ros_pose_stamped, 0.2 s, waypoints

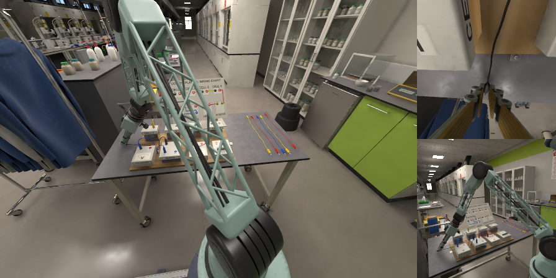R 911 -94 42, 48 34 -81, -58 82 0, 12. Base. Camera 31 141 645, 46 -62 -63, -80 -60 0
pose: {position: {x: 0.9107, y: -0.0936, z: 0.0418}, orientation: {x: -0.289, y: 0.906, z: 0.093, w: 0.295}}
gripper: {position: 0.0123}
base: {forward: 0.0000, left: 0.0000, turn_left: 0.000}

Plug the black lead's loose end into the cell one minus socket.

pose: {position: {x: 0.9056, y: -0.0983, z: 0.0691}, orientation: {x: -0.292, y: 0.910, z: 0.090, w: 0.279}}
gripper: {position: 0.0000}
base: {forward: 0.0002, left: 0.0002, turn_left: 0.000}
